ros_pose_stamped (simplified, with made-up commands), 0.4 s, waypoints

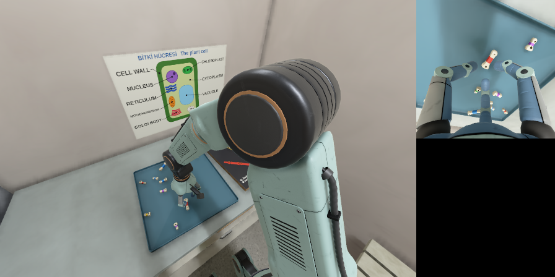R 373 74 59, 1 -1 -100, 24 97 -1, 36, tips 0 -26 146, 22 13 147, -23 13 146. Base. Camera 52 165 646, 65 -41 -64, -53 -85 0
pose: {position: {x: 0.3728, y: 0.0737, z: 0.0588}, orientation: {x: 0.120, y: 0.993, z: -0.005, w: 0.005}}
gripper: {position: 0.0357}
thumb: {thumb_x: 0.0000, thumb_y: -0.0255, thumb_z: 0.1462}
index: {index_x: 0.0222, index_y: 0.0128, index_z: 0.1466}
middle: {middle_x: -0.0229, middle_y: 0.0129, middle_z: 0.1462}
base: {forward: 0.0000, left: 0.0000, turn_left: 0.000}

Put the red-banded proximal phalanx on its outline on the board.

pose: {position: {x: 0.3661, y: 0.0893, z: 0.0397}, orientation: {x: 0.124, y: 0.992, z: 0.001, w: 0.002}}
gripper: {position: 0.0360}
thumb: {thumb_x: 0.0000, thumb_y: -0.0256, thumb_z: 0.1462}
index: {index_x: 0.0227, index_y: 0.0134, index_z: 0.1467}
middle: {middle_x: -0.0228, middle_y: 0.0129, middle_z: 0.1463}
base: {forward: 0.0001, left: 0.0000, turn_left: 0.000}
